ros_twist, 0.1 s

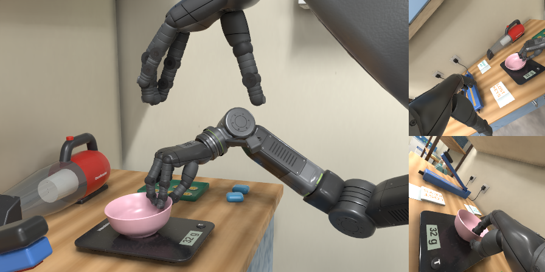R 680 -224 65, 30 36 -88, 57 67 47, 5, tips 15 34 124, 25 51 126, 9 56 124, -10 42 56, -22 42 51. L 503 41 304, 0 0 -100, -100 0 0, 96, tips 15 12 123, 21 -106 124, 4 -106 125, -13 -107 122, -28 -104 102. Camera 345 530 361, 31 -93 -20, -95 -31 -1

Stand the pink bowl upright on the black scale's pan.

right_twist: {linear: {x: -0.052, y: -0.010, z: 0.113}, angular: {x: 0.00, y: 0.03, z: 0.18}}
right_gripper: {position: 0.034}
right_thumb: {thumb_x: -0.002, thumb_y: -0.078, thumb_z: -0.001}
right_index: {index_x: -0.009, index_y: 0.092, index_z: -0.003}
right_middle: {middle_x: 0.014, middle_y: 0.045, middle_z: 0.004}
right_ring: {ring_x: -0.010, ring_y: 0.007, ring_z: 0.032}
right_little: {little_x: 0.009, little_y: -0.012, little_z: 0.041}
left_twist: {linear: {x: 0.000, y: 0.000, z: 0.000}, angular: {x: 0.00, y: 0.00, z: 0.00}}
left_gripper: {position: 0.096}
left_thumb: {thumb_x: 0.000, thumb_y: 0.000, thumb_z: 0.000}
left_index: {index_x: 0.000, index_y: 0.000, index_z: 0.000}
left_middle: {middle_x: 0.000, middle_y: 0.000, middle_z: 0.000}
left_ring: {ring_x: 0.000, ring_y: 0.000, ring_z: 0.000}
left_little: {little_x: 0.000, little_y: 0.000, little_z: 0.000}
